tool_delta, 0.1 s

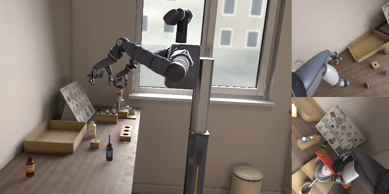R -176 440 2296, 1 100 1, -96 1 -29, 57, tips 15 11 124, 24 82 125, 6 83 126, -10 40 66, -21 39 60. L -213 268 1464, 0 100 0, 100 0 2, 73, tips 15 -3 125, 24 -91 126, 7 -91 125, -10 -40 66, -22 -39 59. Base. Camera 682, 1 22 98, 100 -6 0

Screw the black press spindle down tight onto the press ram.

R500500500500500466501t500500500i500500500m500500500r500501499l500500500 L500499500500500500501t500501500i500500500m500500500r500500500l500500500 B500500500
